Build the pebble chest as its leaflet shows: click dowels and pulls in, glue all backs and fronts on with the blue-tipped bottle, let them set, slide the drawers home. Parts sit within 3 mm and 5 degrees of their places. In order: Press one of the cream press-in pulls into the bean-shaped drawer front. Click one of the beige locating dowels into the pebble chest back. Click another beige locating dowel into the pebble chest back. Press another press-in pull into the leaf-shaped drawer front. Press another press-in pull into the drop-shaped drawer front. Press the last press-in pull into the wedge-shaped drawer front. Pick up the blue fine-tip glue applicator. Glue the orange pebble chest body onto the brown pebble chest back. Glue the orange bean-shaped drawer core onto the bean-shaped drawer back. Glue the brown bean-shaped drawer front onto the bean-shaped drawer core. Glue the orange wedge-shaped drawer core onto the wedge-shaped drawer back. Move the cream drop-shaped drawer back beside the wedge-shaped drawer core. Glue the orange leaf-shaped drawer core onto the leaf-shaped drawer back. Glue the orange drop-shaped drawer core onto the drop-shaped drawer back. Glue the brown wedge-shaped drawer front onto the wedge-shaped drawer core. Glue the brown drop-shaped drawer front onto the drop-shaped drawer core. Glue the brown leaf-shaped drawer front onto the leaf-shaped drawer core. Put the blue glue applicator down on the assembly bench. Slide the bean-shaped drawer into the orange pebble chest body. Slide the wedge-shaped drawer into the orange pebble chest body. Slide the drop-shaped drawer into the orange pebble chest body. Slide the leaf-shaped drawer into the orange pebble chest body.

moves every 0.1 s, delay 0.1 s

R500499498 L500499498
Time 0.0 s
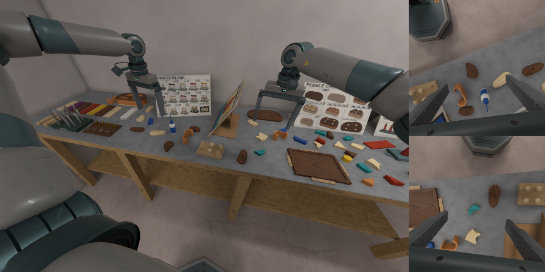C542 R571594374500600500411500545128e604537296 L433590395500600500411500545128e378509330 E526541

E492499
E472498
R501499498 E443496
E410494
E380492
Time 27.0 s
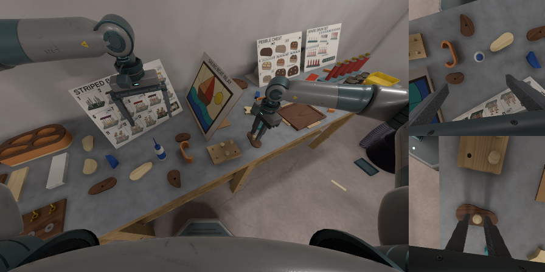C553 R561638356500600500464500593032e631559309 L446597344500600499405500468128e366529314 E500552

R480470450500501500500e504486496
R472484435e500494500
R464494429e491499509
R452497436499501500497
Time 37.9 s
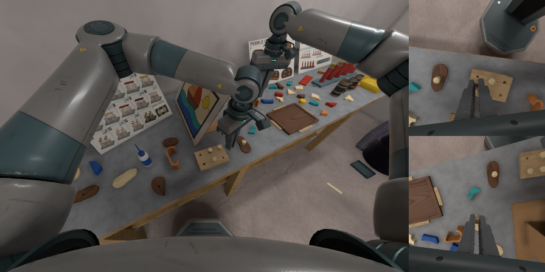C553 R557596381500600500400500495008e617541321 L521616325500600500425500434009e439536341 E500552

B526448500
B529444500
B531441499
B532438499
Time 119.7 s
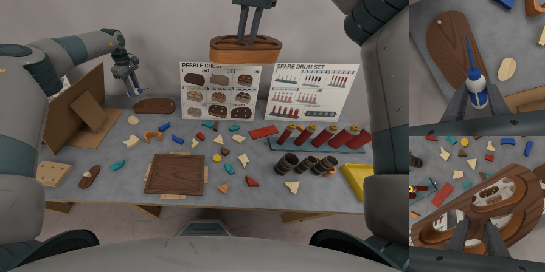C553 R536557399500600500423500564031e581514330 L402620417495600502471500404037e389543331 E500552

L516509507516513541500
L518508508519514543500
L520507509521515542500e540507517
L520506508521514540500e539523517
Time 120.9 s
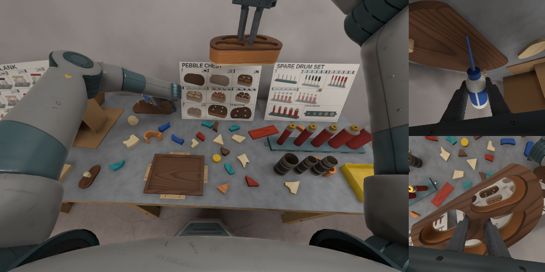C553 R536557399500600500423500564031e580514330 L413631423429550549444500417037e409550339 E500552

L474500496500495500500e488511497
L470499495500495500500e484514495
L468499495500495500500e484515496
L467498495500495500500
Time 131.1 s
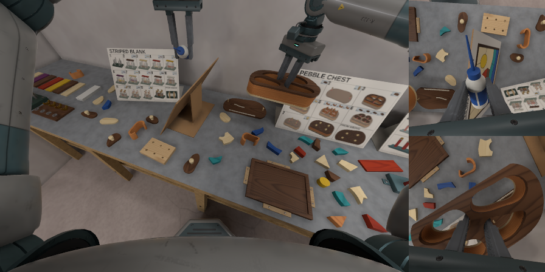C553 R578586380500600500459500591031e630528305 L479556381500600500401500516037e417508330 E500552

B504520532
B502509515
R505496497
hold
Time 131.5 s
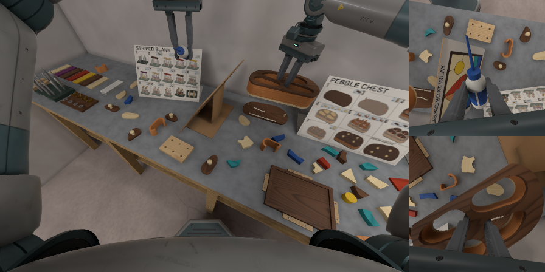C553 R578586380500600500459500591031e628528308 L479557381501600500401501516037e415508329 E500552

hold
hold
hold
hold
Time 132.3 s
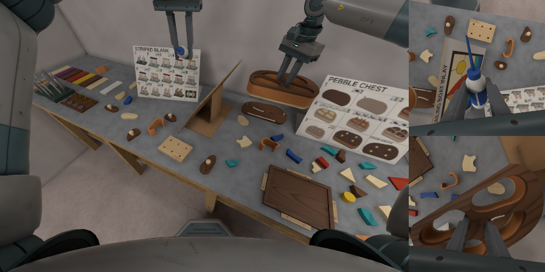C553 R578586380500600500459500591031e626528309 L479556381500600500401500516037e412508330 E500552

hold
hold
hold
R501502504
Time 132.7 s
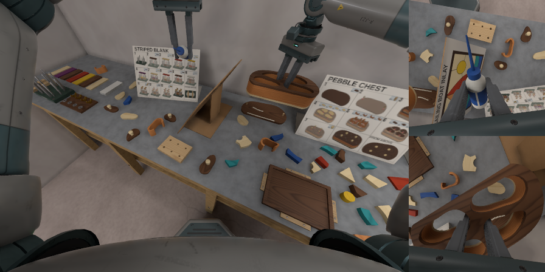C553 R578586380500600500459500591031e626528309 L479556382500600500401500516037e412508330 E500552

R504512512
R508526522
R510536531
R511542536
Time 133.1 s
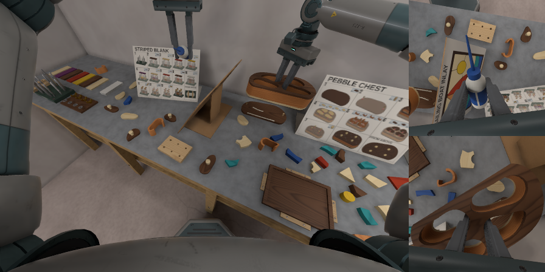C553 R579592385499600500459500591031e625530311 L479556382500600500401500516037e412508330 E500552

R513545539
R513545539
R513545538
R511540534501501499500
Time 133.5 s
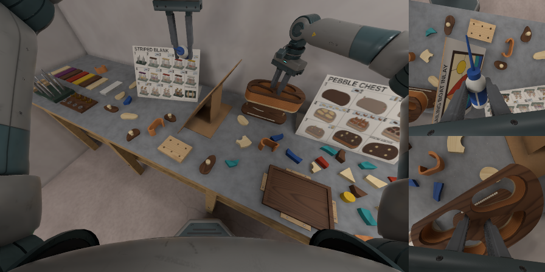C553 R584610398499600499459500591031e617541319 L479556381500600500401500516037e412508330 E500552

R510534530
R507524522
R505515515
R502506508501500499500
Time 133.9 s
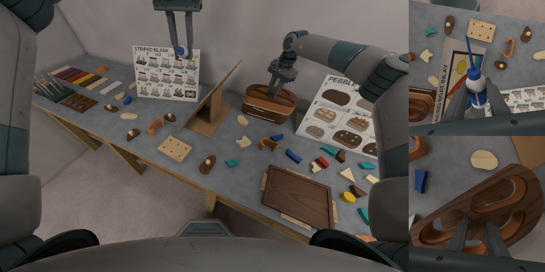C553 R587621407499600499460500592031e612546323 L479556381500600500401500516037e412508329 E500552

hold
hold
hold
hold
hold
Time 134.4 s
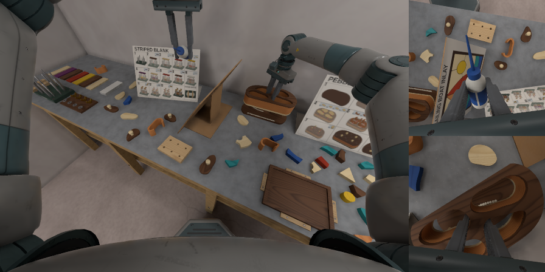C553 R588623408500600500460500591031e610548325 L479556381500600500401500516037e412508330 E500552

hold
R498493498
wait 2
R499502498
R499512498500501499500
R500519498
R500520498
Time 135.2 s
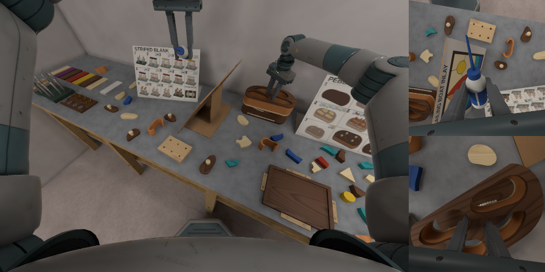C553 R588624409500600500460500592031e609549325 L479556381500600500401500516037e412508330 E500552

R499514498501501500500
R499508498
R499504497
R499501497
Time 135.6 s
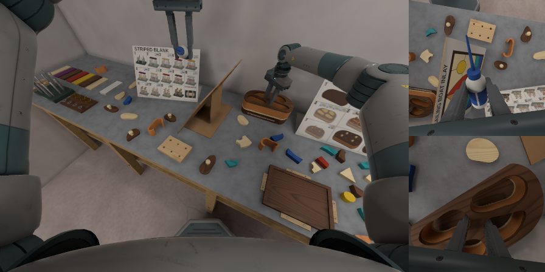C553 R588632408500600500461500592031e609553325 L479556381500600500401500516037e412508329 E500552

hold
hold
hold
R498495498
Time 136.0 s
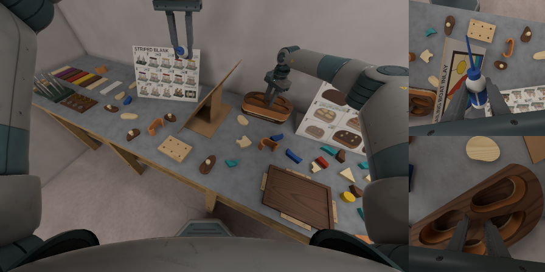C553 R588634408501600500461500592031e609554325 L479556381500600500401500516037e412508330 E500552

hold
hold
R498495499
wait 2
R497494498
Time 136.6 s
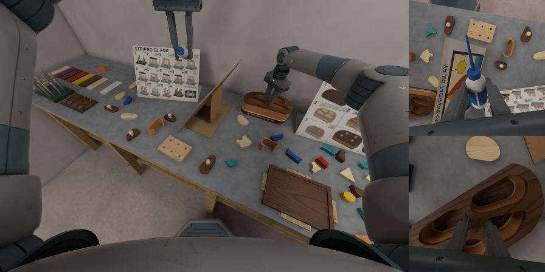C553 R588634409501600500461500592031e609554326 L479556381500600500401500516037e412508330 E500552

R498493497
R499493496
R500493497
R501493498
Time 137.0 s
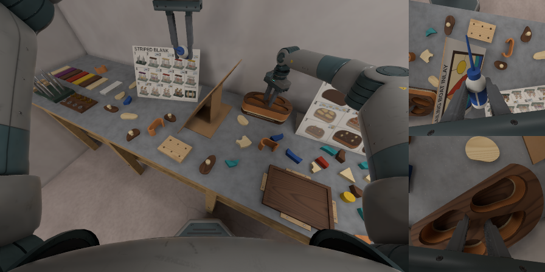C553 R588634408500600500461500592031e609554325 L479556381500600500401500516037e412508330 E500552

R500493499
R499494499
hold
R498494498
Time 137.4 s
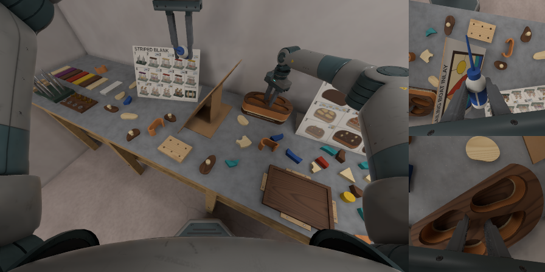C553 R588634408500600500461500592031e609554325 L479556381500600500401500516037e412508330 E500552

hold
hold
R499498498
R499503498
R499508498
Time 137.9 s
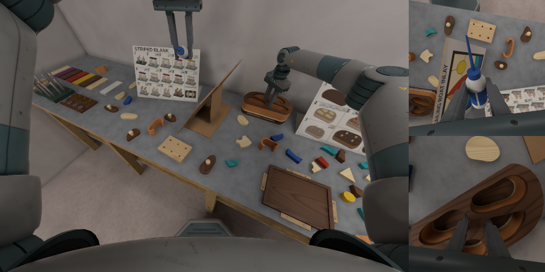C553 R588634409500600500461500592031e609554325 L479556381500600500401500516037e412508330 E500552

R498508498
R498504498
R498498498
hold
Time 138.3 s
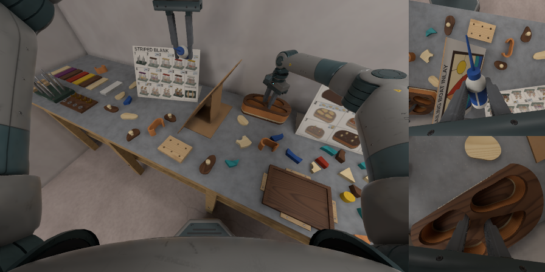C553 R588637409500600500461500592031e609556326 L479556381500600500401500516037e412508330 E500552

hold
hold
R499494498
hold
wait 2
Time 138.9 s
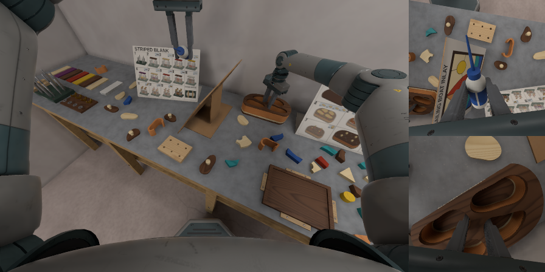C553 R588637409500600500461500592031e609556326 L479556381500600500401500516037e413508330 E500552

R499498498500500500517
hold
R499499498
hold
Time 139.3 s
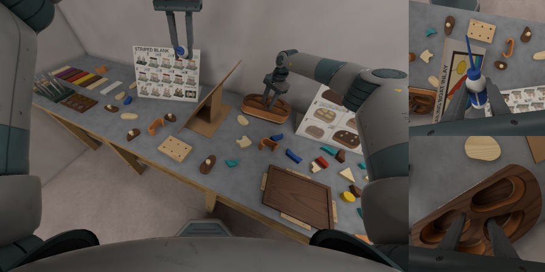C553 R588637409500600500461500592048e609556326 L479556381500600500401500516037e413508330 E500552

R499498499
R499488499
R498474496500502500500
R497457492500506500500
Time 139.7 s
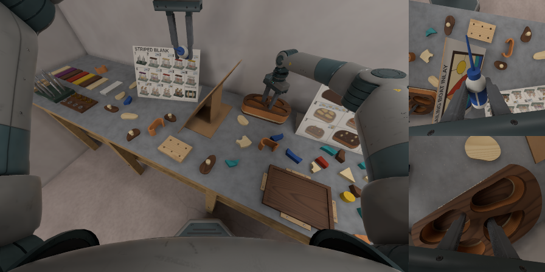C553 R588636409500600500461500592048e608556326 L479556382500600500401500516037e413508330 E500552

R494449485500514500500
R490452473500526499500
R487461463500537499500
R485469456500544500500
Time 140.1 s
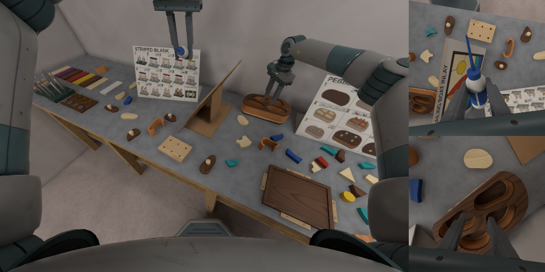C553 R586620403501600500483500599048e615547322 L479556382500600500401500516037e413508330 E500552

R485472454500547500500
R485474454499548501500e522483481
R485476457499545501500
R486479462499540501500
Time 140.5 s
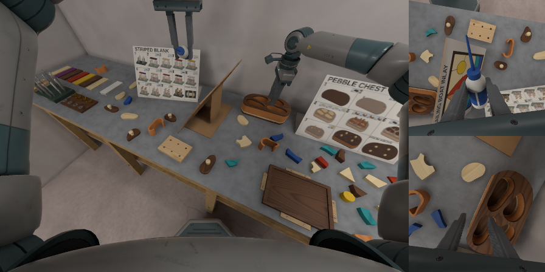C553 R582613391501600501527499596048e622542316 L479556382500600500401500516037e413509330 E500552

R488483468499532500500
R491487476499524500500
R494491484499516500500
R497494491
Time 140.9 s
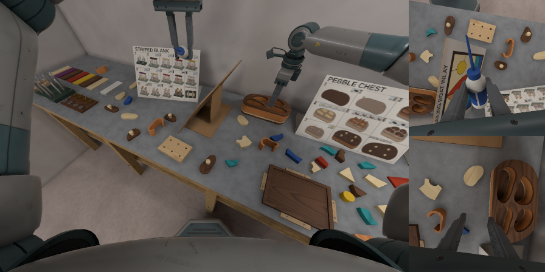C553 R578608381501600500559499581048e627538312 L479556382500600500401500516037e413509330 E500552

hold
R498498497
hold
hold
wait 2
